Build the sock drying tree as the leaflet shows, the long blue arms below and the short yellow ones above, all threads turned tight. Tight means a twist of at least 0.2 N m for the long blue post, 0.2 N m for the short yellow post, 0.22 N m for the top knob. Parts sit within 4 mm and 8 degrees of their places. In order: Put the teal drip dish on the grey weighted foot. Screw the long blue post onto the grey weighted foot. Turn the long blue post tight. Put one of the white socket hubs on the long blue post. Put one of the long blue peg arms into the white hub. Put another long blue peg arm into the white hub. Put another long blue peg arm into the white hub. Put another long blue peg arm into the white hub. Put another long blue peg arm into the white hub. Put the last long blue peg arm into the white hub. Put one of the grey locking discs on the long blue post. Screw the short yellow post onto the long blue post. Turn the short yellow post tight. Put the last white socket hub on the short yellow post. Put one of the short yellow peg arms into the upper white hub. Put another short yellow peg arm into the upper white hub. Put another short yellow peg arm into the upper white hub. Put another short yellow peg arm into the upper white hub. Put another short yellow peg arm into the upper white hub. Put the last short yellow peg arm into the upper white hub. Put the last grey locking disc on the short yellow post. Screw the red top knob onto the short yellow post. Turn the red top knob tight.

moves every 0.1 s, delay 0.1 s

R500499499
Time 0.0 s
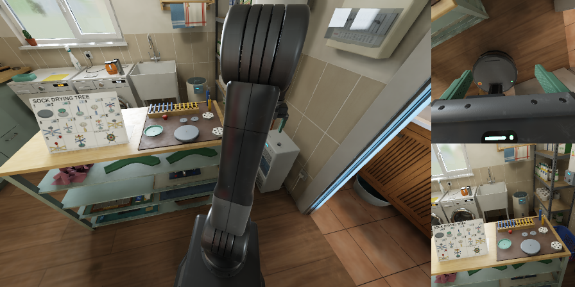C543 R558605385500600500599500487110e517512310

R500497499
R499491499e500491500
R499483499e500482501
R499477500e500478500
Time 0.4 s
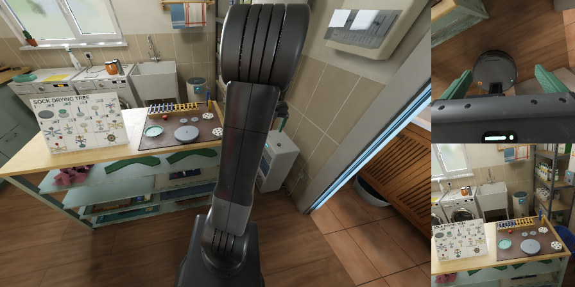C543 R558604385500600500599500487110e517513309

R500473499e500479498
R500475499e500479499
R500479499e500479500
R499481500e500480501
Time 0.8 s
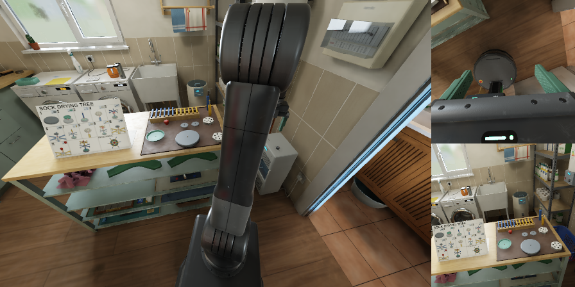C543 R558603385500600500599500487110e516511309

R499480499e500480500
R500480499e500480500
R500484499e501480501
R499491499e501486502
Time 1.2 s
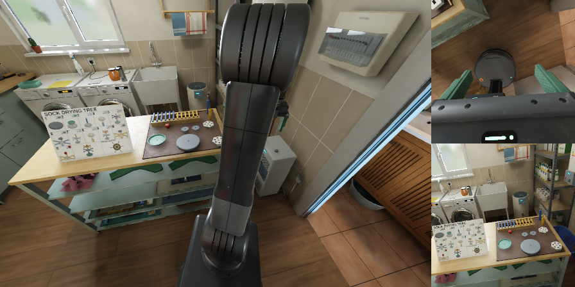C543 R558604385500600500599500487110e516513309

hold
hold
R500499500
hold
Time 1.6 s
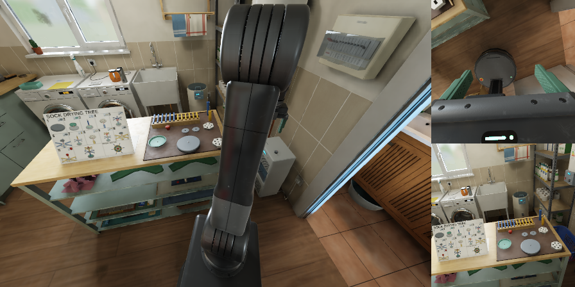C543 R558605385500600500599500487110e517512310

hold
B501500503
B504499509
B507499516
B510498524
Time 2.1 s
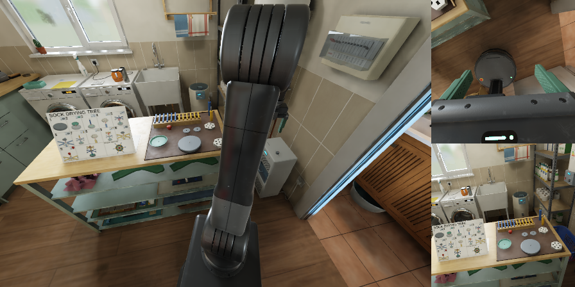C543 R558605385500600500599500487110e517512310

B514498532
B517497540
B520497547
B523497553
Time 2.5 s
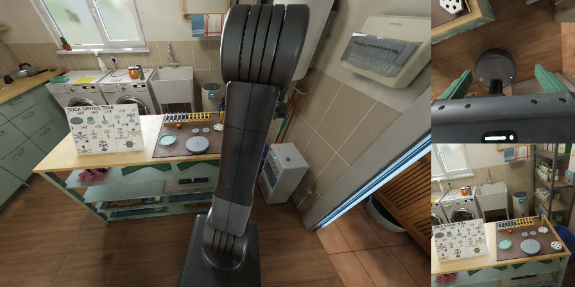C543 R558605385500600500599500487110e517512309

B525496559
B527496565
B530496569
B532496573
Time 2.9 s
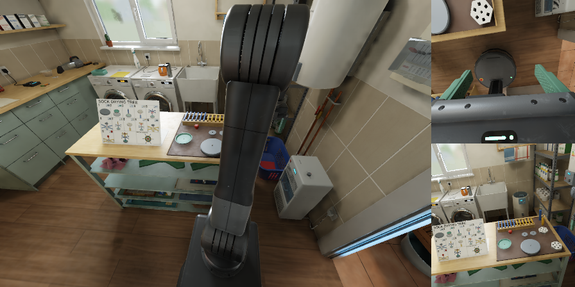C543 R558605385500600500599500487110e517512308

B533496577
B534496579
B534496581
B535496582
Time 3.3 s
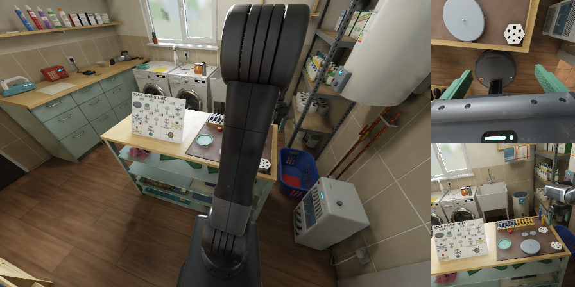C543 R558605385500600500599500487110e517512308

B535496583
B535496582
B535496581
B534496579
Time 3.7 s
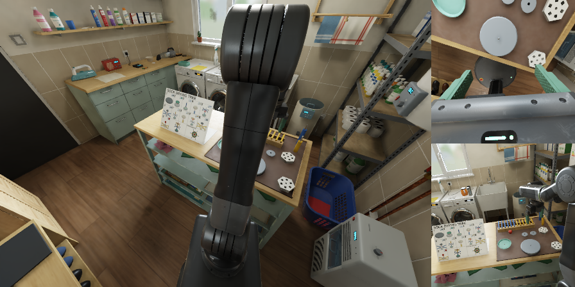C543 R558605385500600500599500487110e517512308

B532496576
B531496572
R499499498 B529496568
B527496564
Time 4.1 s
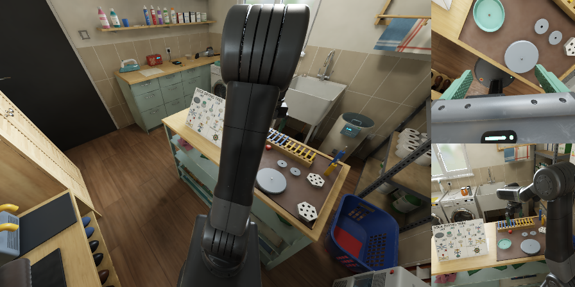C543 R558605385500600500599500487110e517512308

B525496558
B522497552
B519497545
B516497538
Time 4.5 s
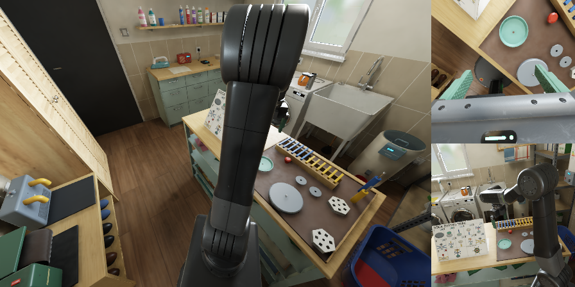C543 R558605385500600500599500487110e517512308

B513498531
B510499523
B507499515
B503499507
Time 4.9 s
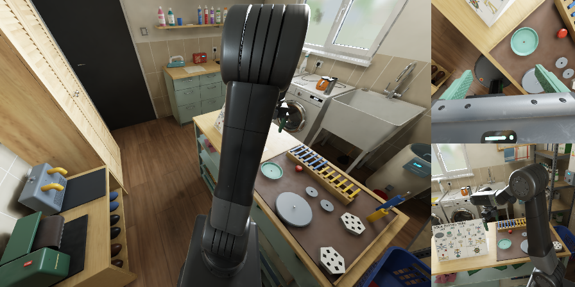C543 R558605385500600500599500487110e517512309

hold
hold
hold
hold
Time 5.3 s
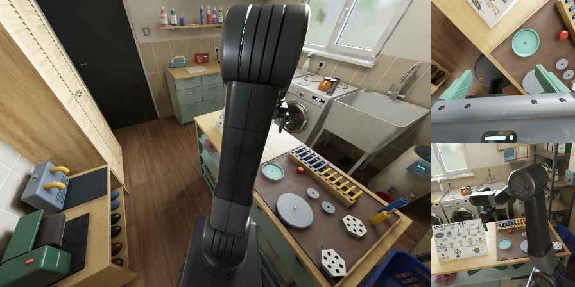C543 R558605385500600500599500487110e517512310

R507509495500503500460
R516520489500507500460
R522534485500515500460
R525544484500522500460
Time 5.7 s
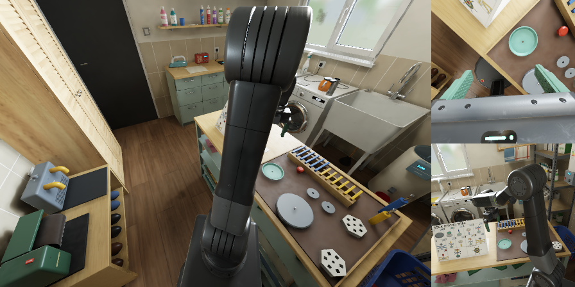C543 R563611382500600500598500479098e518512311

R526549484500525500460
R526550484500526499460
R525550484500526499473
R524550484500526499500
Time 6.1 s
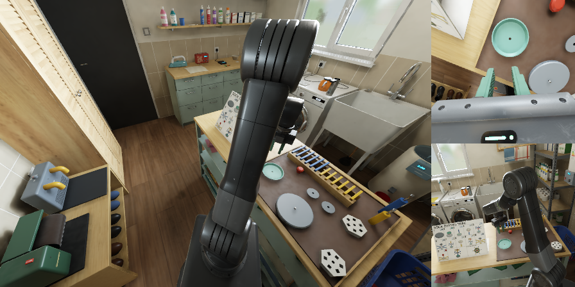C543 R574633375500600500583500444022e526516319

R523550484500526499500
R522549485501525500500
R519544488501521500500
R515538490500515499500
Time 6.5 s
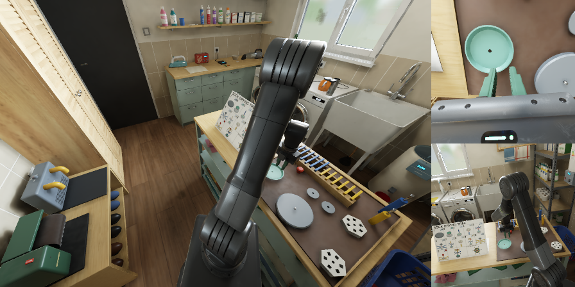C543 R585655369499600500556501417022e538523330

R509528493500508499500
R504519495
R502509497
hold
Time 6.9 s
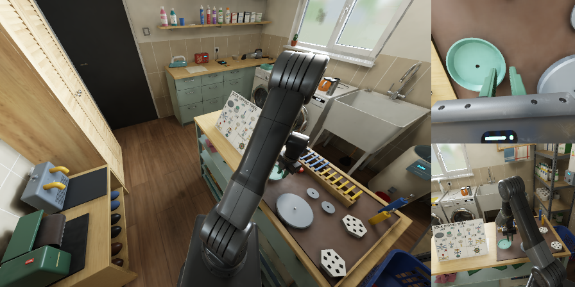C543 R588667366500600500547500411022e546530337

hold
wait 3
R498499499
hold
R498498499
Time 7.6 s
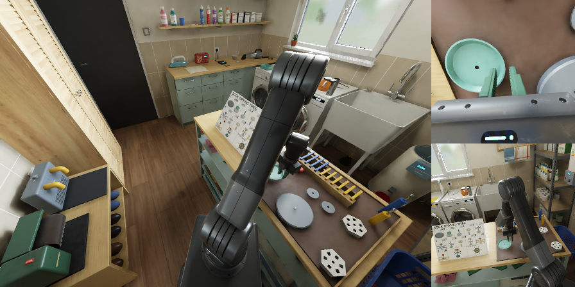C543 R589667366500600500547500412022e547530337

hold
R499499499
R499501499
R499507499
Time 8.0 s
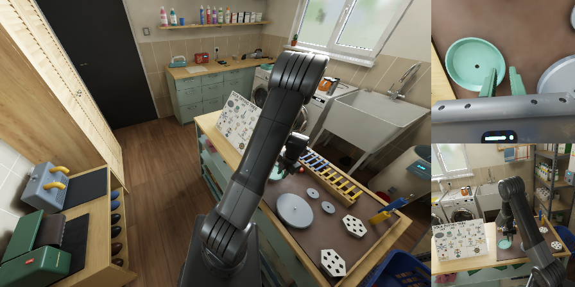C543 R588666366500600500547500412022e547530337

R499513499
R500514499
R500512499
R499508499
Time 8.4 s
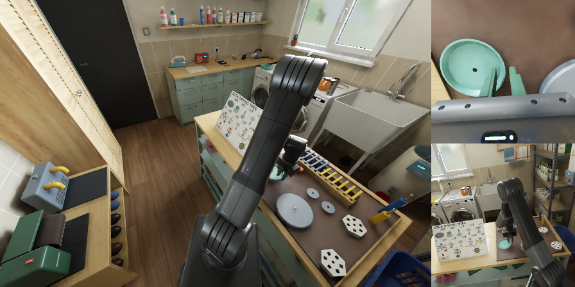C543 R588672366500600500547500412022e549534340

R499505499
R499502499
R499501499
R499500499500500500478
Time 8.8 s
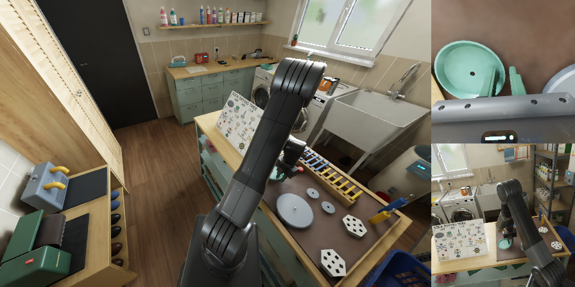C543 R588674366500600500547500412022e550535341

hold
hold
hold
hold
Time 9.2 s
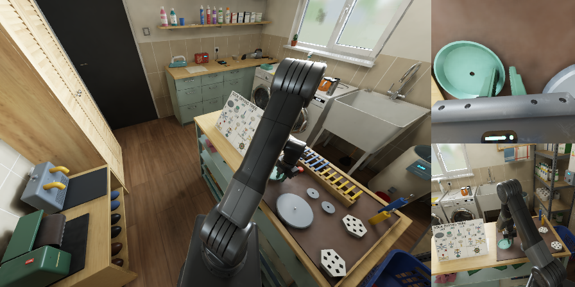C543 R588674366500600500547500412016e550535341

hold
hold
hold
R500488494
R502478484
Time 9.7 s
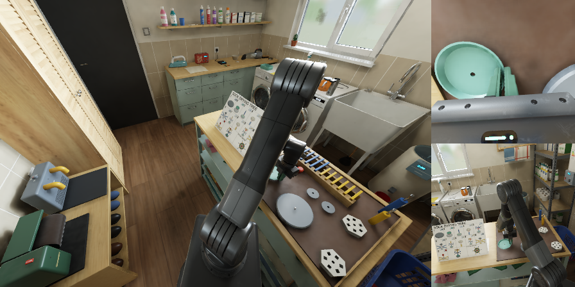C543 R588674366500600500547500412005e550535341

R505476466
R507481450
R509485443
R510489441
